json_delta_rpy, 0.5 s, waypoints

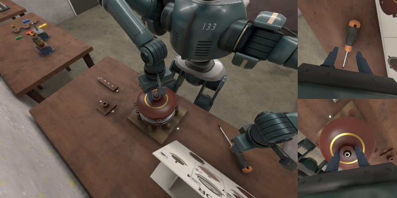R 357 5 169, 1 1 -100, 91 -42 1, 42. L 300 362 76, -10 6 -99, 81 -58 -12, 50. Base. Camera 604 220 623, -39 -41 -82, -64 77 -8

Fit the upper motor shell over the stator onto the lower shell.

{"right": {"position": {"x": 0.4, "y": -0.1, "z": -35.7}, "grip": 0.29}, "left": {"position": {"x": -0.1, "y": 0.0, "z": 0.0}}, "base": {"forward": -0.1, "left": 0.0, "turn_left": 0.0}}
